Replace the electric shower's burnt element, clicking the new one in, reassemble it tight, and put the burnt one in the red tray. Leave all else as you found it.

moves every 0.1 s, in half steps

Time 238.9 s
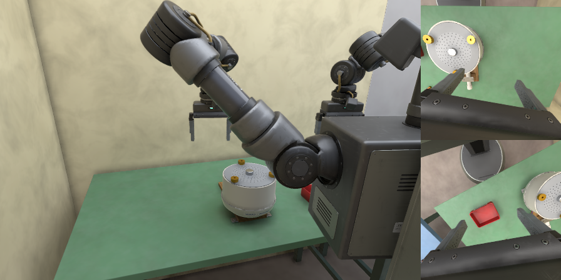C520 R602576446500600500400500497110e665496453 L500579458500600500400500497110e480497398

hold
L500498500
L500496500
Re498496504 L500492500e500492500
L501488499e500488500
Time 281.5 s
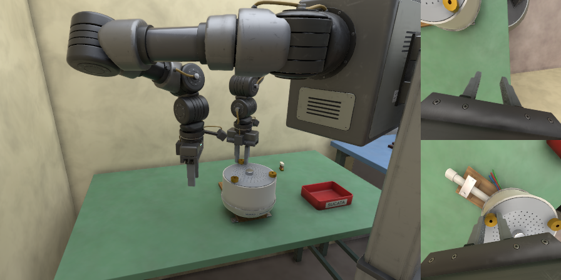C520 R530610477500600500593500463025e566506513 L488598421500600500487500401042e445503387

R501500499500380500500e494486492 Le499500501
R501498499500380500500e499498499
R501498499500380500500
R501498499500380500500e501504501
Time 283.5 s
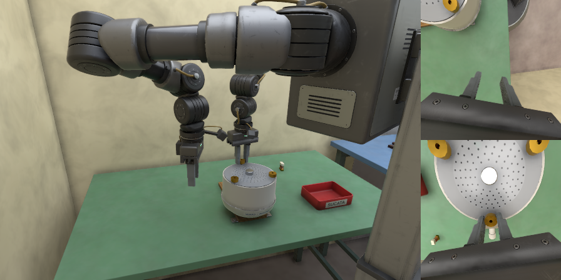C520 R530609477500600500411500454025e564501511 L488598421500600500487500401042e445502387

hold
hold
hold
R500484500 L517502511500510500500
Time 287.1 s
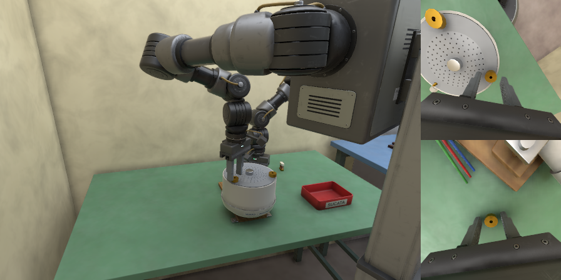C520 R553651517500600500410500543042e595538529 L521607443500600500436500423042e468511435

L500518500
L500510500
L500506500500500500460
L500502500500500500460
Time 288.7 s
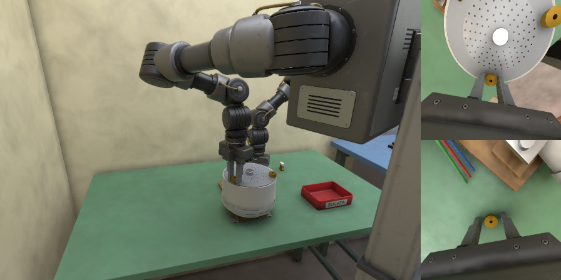C520 R553651517500600500410500543042e595538529 L521610443500600500574500433025e467515433

L500502500500378500500
L501502499500378500500
L501500499500378500500e500502500
L501500499500378500500
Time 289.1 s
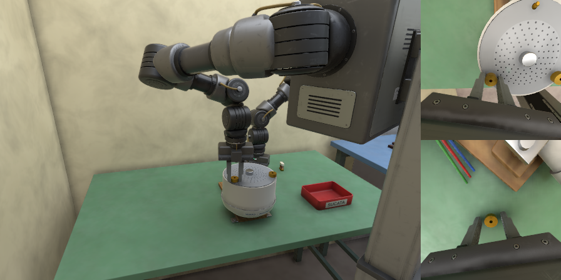C520 R553651517500600500410500543042e595538529 L521610443500600500600500509025e466516433

L501500499500378500500
L501500499500378500500
L501500499500380500500
L501500499500378500500e500502500
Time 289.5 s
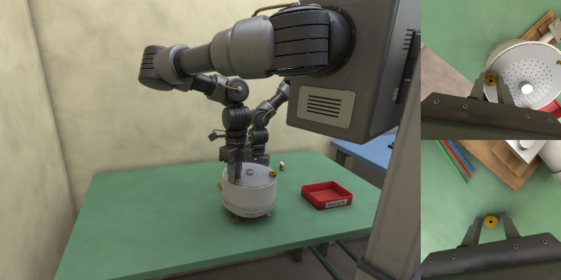C520 R553651517500600500410500543042e595538529 L521610443500600500560500580025e466518432

L501500499500378500500e507486510
L501500499500378500500e509478514
L501500499500378500500
L500500500500378500500
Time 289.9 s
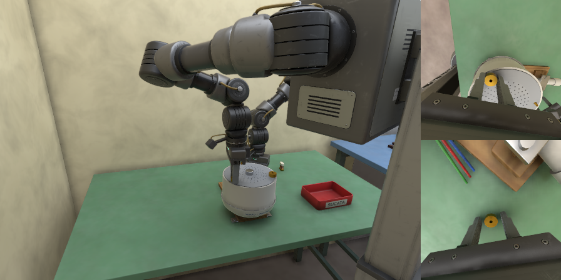C520 R553651517500600500410500543042e595538529 L521610443500600500482500598025e467515433

L500500500500378500500e500502500
L500500500500378500500
L500500500500380500500
L500500500500378500500
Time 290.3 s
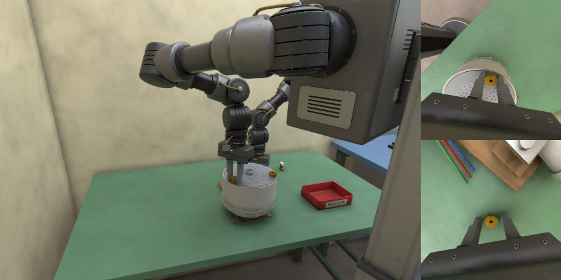C520 R553651517500600500410500543042e595538529 L521610443500600500415500553025e467516433

L500500500500386500500e499502499
L500500500500424500500
L500502500500466500500
hold
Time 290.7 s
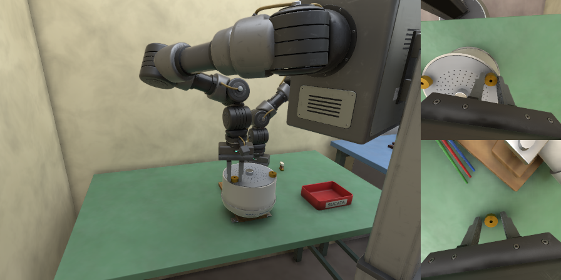C520 R553651517500600500410500543042e595538529 L521610443500600500400500502025e467516433

hold
R500480500 L500502500500548500510
R500454500500502500500 L500502500500594500507
R500422500500516500500 L500500500500620500500e500492503
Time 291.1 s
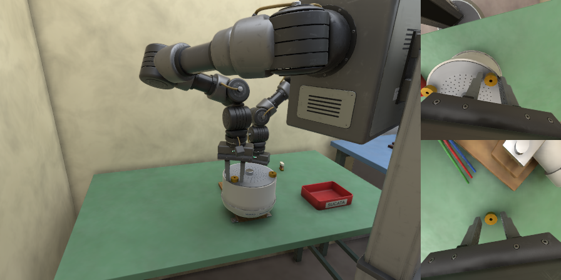C520 R552647517500600500410500543042e595535531 L521610443500600500404500530035e467516433

R501402496500530500500 L500498500500622500500
R501390493500540500500 L503498500500622500500
R501386493500542500500 L503500500500624500500
R501388493499542499500 L500500500500622500500e499494501
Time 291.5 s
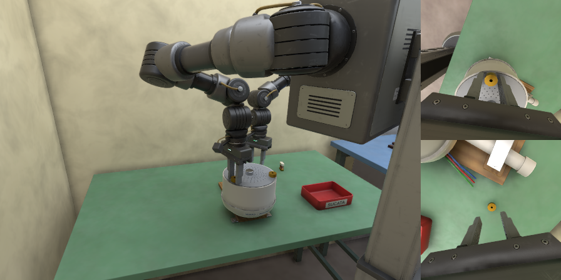C520 R553626516499600500423499563042e599523537 L521610443500600500458500591032e467515433

R500392492499542499500 L500500500500622500500
R501408493500544497500 L500500500500622500500
R500430494500544497500 L500500500500624500500e501492504
R500458497499542499500 L500500500500622500500
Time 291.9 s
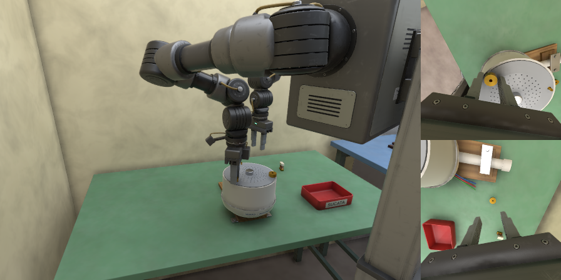C520 R553608515500600500444500583042e601513540 L521610443500600500539500592032e467514434

R500476497500546500500 L500500500500624500500
R500490500500570500500e497486500 L500500500500622500500
R500498500500596500500e497486500 L500500500500622500500
R500500500500612500500 L500500500500622500500
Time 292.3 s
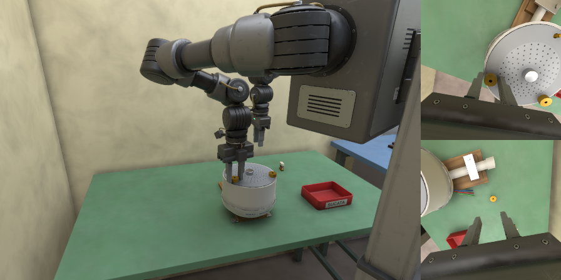C520 R553605515500600500487500599042e601510540 L521610443500600500594500533032e468513435

R501500499500616500500e499498499 L501500499500622500500e500492506
R500500500500616500500 L501498499500622500500
R500498500500618500500e499506499 L500498500500624500500
R501500499500618500500e496496499 L500500500500622500500
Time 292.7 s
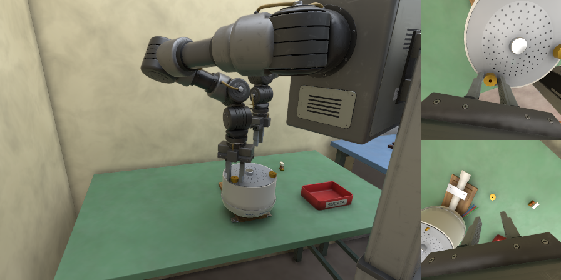C520 R553605515500600500562500579042e601511540 L521610443500600500588500452032e468512435

R500500500500618500500 L500500500500622500500
R500500500500616500500e501504501 L499500499500622500500e503492503
R500500500500616500500e500498500 L499500499500624500500
R500500500500616500500e496494499 L500500500499624499500
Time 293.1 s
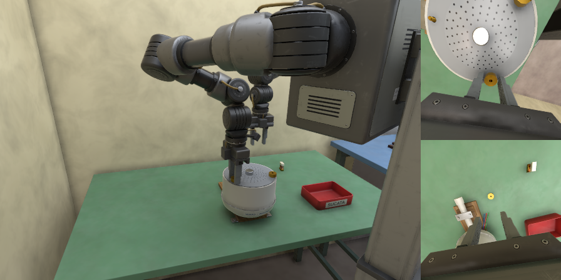C520 R553605515500600500599500511042e601511540 L521610443500600500523500403032e469511436

R500500500500616500500 L501500501499622499500
R501500499500618500500e500500500 L500500500500622500500
R500500500500618500500e500498500 L500500500500606500467
R500500500500616500500 L500500500500530500500
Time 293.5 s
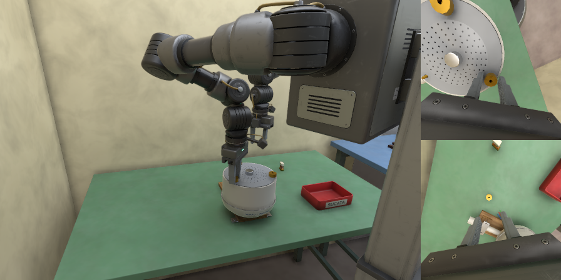C520 R553605515500600500577500436042e601510540 L521610443500600500446500416032e469510436

R500500500500608500500e496496499 L500500500500444500500
R500500500500574500500 L501500499500392500500
R500498500 L501500499500380500500e499504499
Re501492501 L501500499500376500500
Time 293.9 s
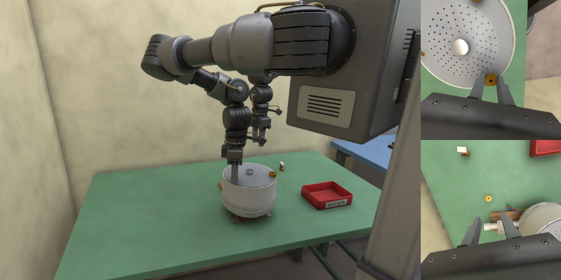C520 R552605515500600500535500406042e601510540 L521610443500600500497500400026e469511436

L501500499500376500500
L501500499500378500500
L501500499500378500500
L501500499500378500500e499502499
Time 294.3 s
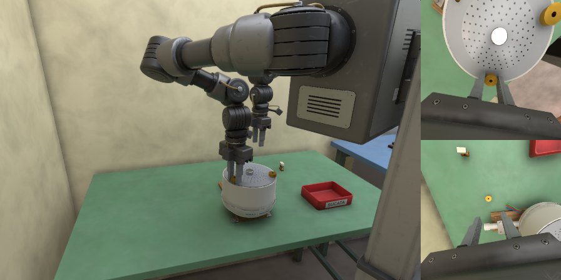C520 R553605515500600500536500407042e601509540 L521610443500600500572500431026e468512435

L501500499500378500500
L501500499500378500500
L500500500500378500500
L500500500500376500500e501504499
